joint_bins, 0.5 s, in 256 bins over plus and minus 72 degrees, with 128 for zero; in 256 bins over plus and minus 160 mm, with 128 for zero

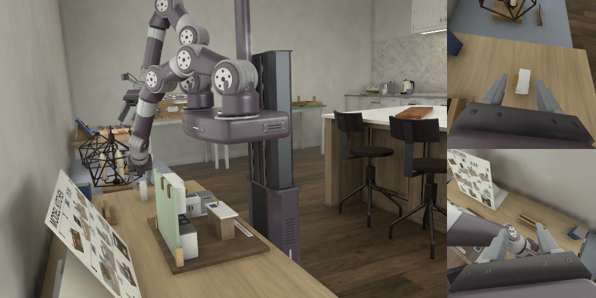R joints 49 -2 28 135 71 45 28, 320 -261 1161, 52 42 -74, 64 -77 1, 58. L joints -59 67 29 58 109 24 41, 283 -348 904, -6 -66 -75, -100 9 0, 59. Torso joints 861. Base. Camera 468 1127 1276, -35 -92 -19, -93 37 -5

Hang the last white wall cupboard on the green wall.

128 128 128 128 128 128 128 157 125 146 116 117 120 125 138 160 128 128 128 128
